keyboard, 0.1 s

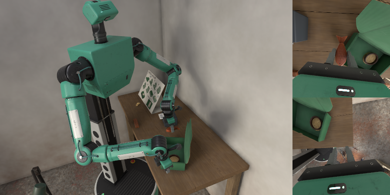R 31 838 688, 13 98 17, 41 10 -91, 28. L 105 891 1073, 14 99 3, 20 0 -98, 37. Base. Camera 1016, -5 50 87, 100 9 0

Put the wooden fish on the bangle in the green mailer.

L> a4 r1 s24 e3 x37
